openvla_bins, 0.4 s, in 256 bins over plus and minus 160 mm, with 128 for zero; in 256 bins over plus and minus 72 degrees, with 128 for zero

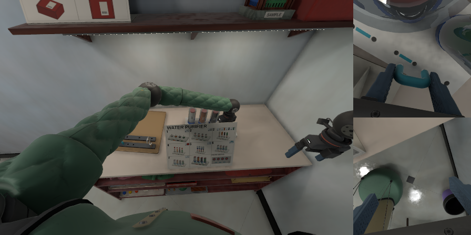R 535 163 525, 1 68 74, 99 8 -8, 110. L 340 73 914, 1 68 73, 96 -21 18, 51. Base. Head 7 47. Camera 817, -1 -68 -74

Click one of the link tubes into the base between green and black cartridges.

128 128 128 128 128 128 255 123 130 134 128 136 137 90 128 128 128 128 128
